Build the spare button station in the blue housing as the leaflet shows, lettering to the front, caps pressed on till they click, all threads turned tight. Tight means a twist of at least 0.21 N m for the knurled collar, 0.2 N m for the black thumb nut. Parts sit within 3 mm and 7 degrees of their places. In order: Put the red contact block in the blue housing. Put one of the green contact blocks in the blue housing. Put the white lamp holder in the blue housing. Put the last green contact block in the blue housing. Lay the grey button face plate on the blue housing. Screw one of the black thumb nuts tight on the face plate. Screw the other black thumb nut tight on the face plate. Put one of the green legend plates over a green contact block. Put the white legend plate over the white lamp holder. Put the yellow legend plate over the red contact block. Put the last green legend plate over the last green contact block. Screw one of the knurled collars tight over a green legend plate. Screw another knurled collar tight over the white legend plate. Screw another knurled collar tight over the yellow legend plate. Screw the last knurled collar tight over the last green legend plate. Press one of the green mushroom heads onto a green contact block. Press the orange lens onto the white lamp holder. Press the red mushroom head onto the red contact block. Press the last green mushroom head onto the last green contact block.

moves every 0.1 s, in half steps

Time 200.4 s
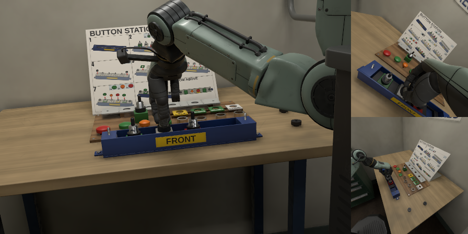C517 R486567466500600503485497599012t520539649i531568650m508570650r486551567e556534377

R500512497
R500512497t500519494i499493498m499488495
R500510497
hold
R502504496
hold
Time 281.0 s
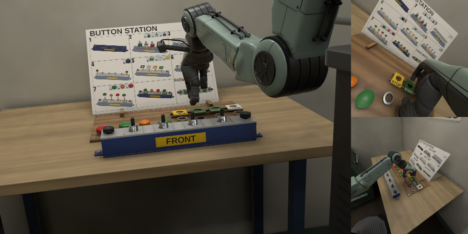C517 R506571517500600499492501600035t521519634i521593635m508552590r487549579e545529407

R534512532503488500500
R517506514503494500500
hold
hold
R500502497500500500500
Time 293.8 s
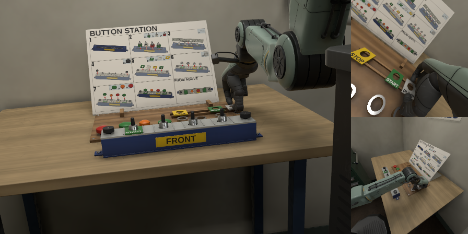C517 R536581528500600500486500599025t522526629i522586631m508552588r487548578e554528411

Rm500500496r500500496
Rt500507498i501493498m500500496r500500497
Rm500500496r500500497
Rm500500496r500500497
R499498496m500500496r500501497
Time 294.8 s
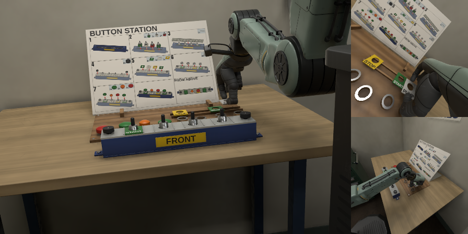C517 R530574520500600501486499599025t522526629i522586631m508553577r487550568e552530404

R433474418m500501499r500502499
R433478418498500501500
R433482418
R432482416
R432480416
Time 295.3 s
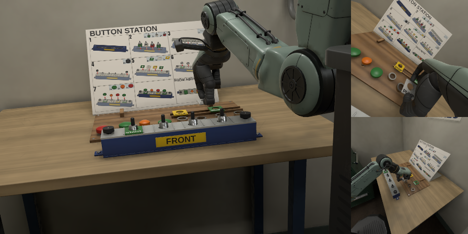C517 R512567498500600501486499599025t522526629i522586631m508554576r487552567e552533388

R432480416
R432482416
R432484416
R433488418
R438496424
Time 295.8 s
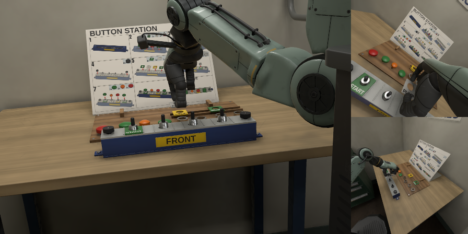C517 R494562475500600501486499599025t522526629i522586631m508554576r487552567e554534380

R448504437
R467510460
R486514483
R498510494
hold
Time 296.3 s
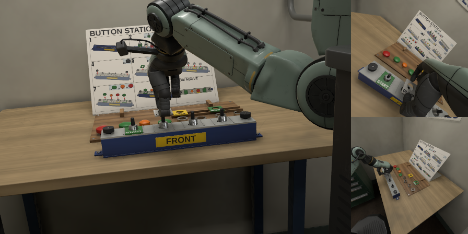C517 R486564466500600500486500599025t522526629i522586631m508554576r487552567e555534378

hold
hold
R499506498
R499512498
R500514497
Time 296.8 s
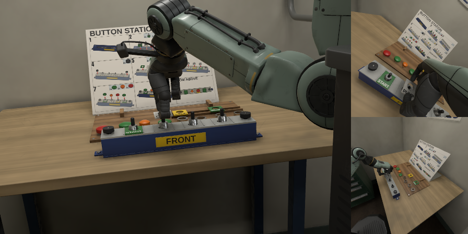C517 R486565466500600500486500599025t522526629i522586631m508554576r487552567e555534378

R500512497
R500512497
R500512497
R500510497
R500508497
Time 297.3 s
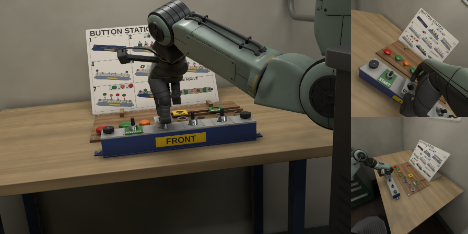C517 R486568466500600500486500599025t522526629i522586631m508554576r487552567e556534377

hold
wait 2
R500502497
R500504497
R500508497
R500510497
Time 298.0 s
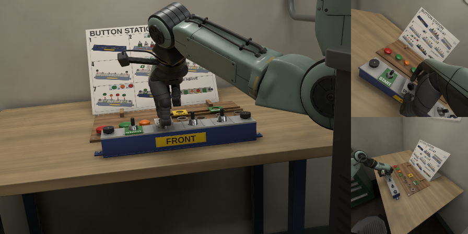C517 R486569466500600500486500599025t522526629i522586631m508554576r487552567e556534377

R500510497
R500510497
R500512497
R500512497
R500512497
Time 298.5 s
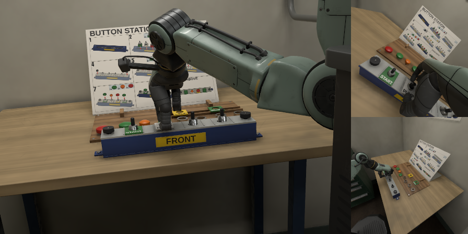C517 R486572466500600500486500599025t522526629i522586631m508554576r487552567e557534377

R500510497
R500508497
hold
hold
R500502497t500503499i500496499
R500498497t500499500i500499500
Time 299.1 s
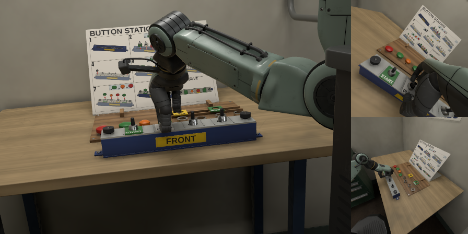C517 R486573466500600500486500599025t522526629i522586631m508554576r487552567e557534376

R500496497i500501500
R500496497t500499500
Rt500498500i500503500m500500501r500499501
Rt499496502i499505502m500499506r500498506
Rm500500507r500496508
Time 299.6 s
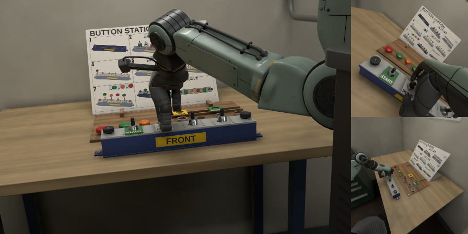C517 R486572465500600500486500599031t522522630i522590632m508553580r487550571e557534377

Ri499502501m500500507r500497508
R500496497m500500507r500499506
R500478500m500499506r500500504
R504462507t499499503i499502503
R510458538
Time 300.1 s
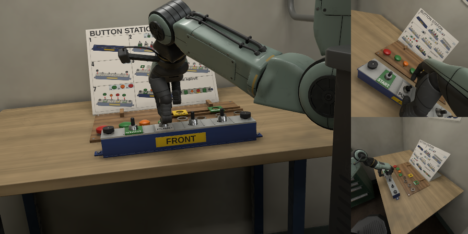C517 R487566467500600500486500599034t521520633i521592634m508552589r487548579e556534378

R517466571m500500501r500500501
R521488592
R524508602
R526520601
R527522599
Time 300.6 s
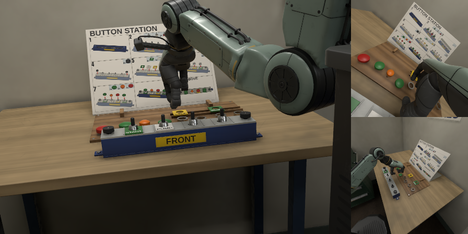C517 R492566494500600499486501599034t521520634i521593635m508553590r487548580e547533392

R524524599
R523524598
R523524588
R518522573
R511516545
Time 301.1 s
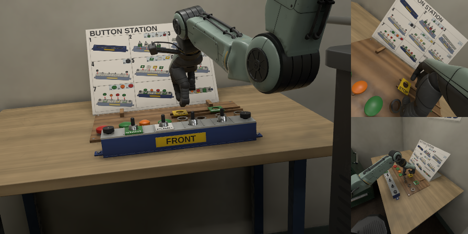C517 R497572518500600499486501599034t520520634i521593635m508553590r487548580e542528409

R505510519
hold
R500502497
hold
hold
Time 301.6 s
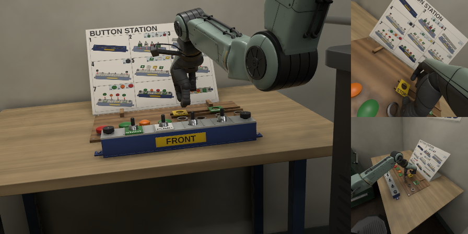C517 R498573520500600500486500599034t520520634i521593635m508553590r487548580e542527410

R493518504
R486534511500498500500
R489538509
R495534504
R497520500
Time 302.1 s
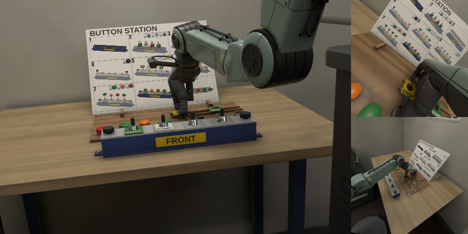C517 R495581522500600500485501599034t520520634i521593635m508553590r487548580e541526412

R500506497
Rt501499500
Rt501501497i500498497
Rt501504495i501495495
Rt501505496
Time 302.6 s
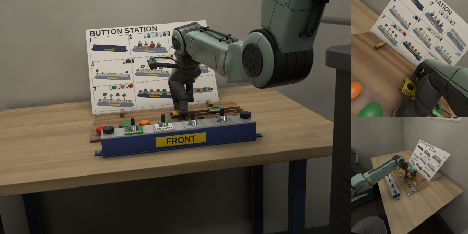C517 R495581522500600500485500599029t521523630i522589631m508553590r487548580e541526412

Ri501496498
Ri501496499
Rt501501499i501495500
Rt500502499i500495500
Ri500499500
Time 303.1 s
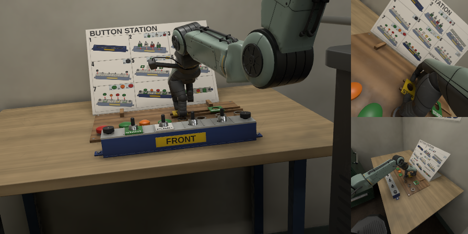C517 R495581522500600500485500599025t522525629i522585631m508553590r487548580e541526412

Rt500504499i500498499m500500498r500500499
Rt500506499i501495498m500499496r500500496
Ri501493497
Rt500507498m500500496r500500496
Rm500500496r500500497
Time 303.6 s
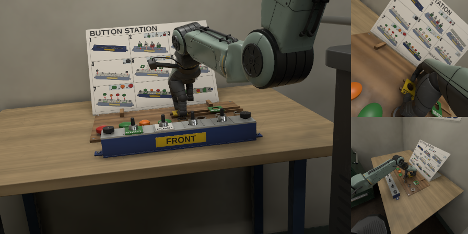C517 R495581522500600500485500599025t522526629i522586630m508552584r487548575e541526412

Ri501493498m500500496r500500497
Rm500500496r500501497
R500498497
R501488492m500500496r500501497
R504474479
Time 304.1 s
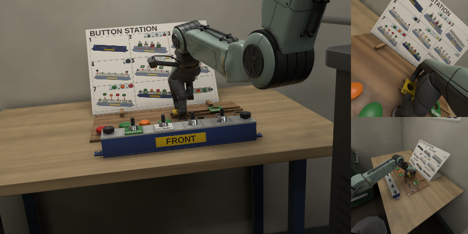C517 R495579521500600500485500599024t522526629i522586631m508552578r487549570e541527412

R506464451m500501497r500501497
R509460423
R512462407
R513464402m500501499r500502499
R514466401
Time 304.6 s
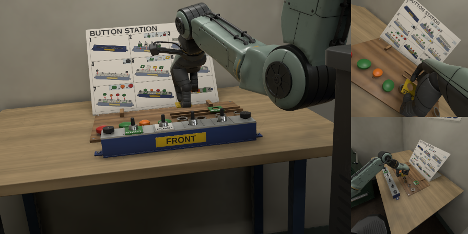C517 R499568499500600501485499599025t522526629i522586631m508554576r487551568e547532396

R514468401
R514470401
R513474399
R514486401
R512502407
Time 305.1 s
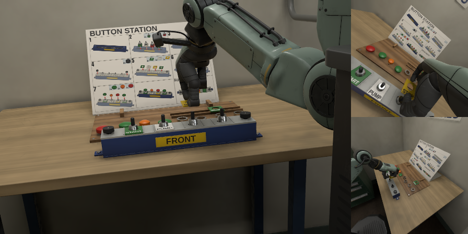C517 R503561473500600501485499599025t522526629i522586631m508554575r487552567e557534376

R509524441
R502538477
R499534496
R499520498
R500508497500502500500
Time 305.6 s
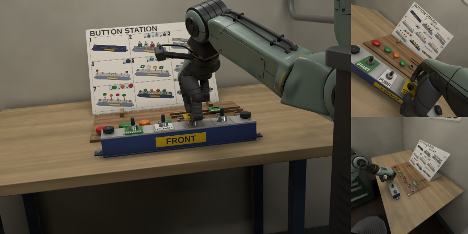C517 R504568468500600500485500599025t522526629i522586631m508554575r487552567e562534369

hold
R502502496500500500500
R500502497
hold
R499502498
